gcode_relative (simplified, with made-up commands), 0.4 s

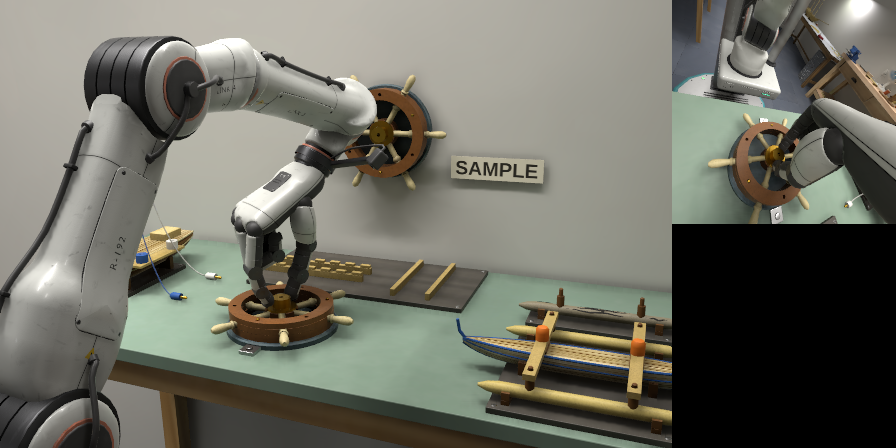R 529 -8 55, 0 1 -100, -81 58 1, 8, tips 19 45 176, 22 86 178, 10 64 89, -14 61 79, -31 60 72. Base. Camera -350 -477 436, 89 38 -27, 38 -92 -3

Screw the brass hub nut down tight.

G91 G1 X1.6 Y2.8 Z0.0 A0.2 B0.1 C0.7 S0.0
M100 (thumb) 1.3 -0.1 0.0
M100 (index) -0.8 1.8 0.6
